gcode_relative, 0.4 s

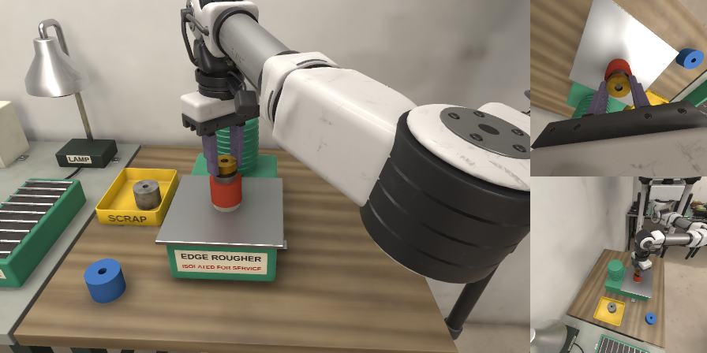R 704 -81 186, 0 0 -100, 74 67 0, 36. Base. Camera 636 405 480, 0 -84 -55, -100 -1 2

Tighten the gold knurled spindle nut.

G91 G1 X0.1 Y0.4 Z-0.3 A0.0 B0.0 C-0.3 S48.5
